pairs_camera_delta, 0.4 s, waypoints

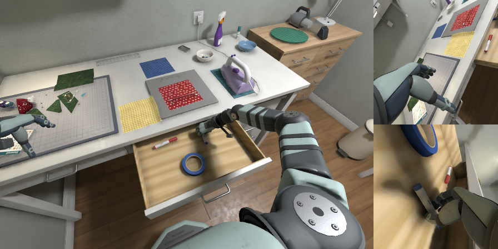R 91 48 874, -7 33 94, -97 18 -14, 20, tips 13 22 104, 18 54 105, 4 55 105, -10 55 102. L -417 41 447, 1 62 79, 3 79 -62, 81, tips 13 10 103, 18 -89 104, 3 -89 105, -11 -90 102. Base. Head -22 52. Camera 734, 0 -61 -79

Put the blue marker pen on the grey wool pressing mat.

R: position x=+0 y=+0 z=+0 grip=-20 thumb thumb_x=+0 thumb_y=+1 thumb_z=+0 index index_x=+0 index_y=-6 index_z=+0 middle middle_x=+0 middle_y=-6 middle_z=+0 ring ring_x=+0 ring_y=-8 ring_z=+0 | base forward=+0 left=+0 turn_left=+0.0
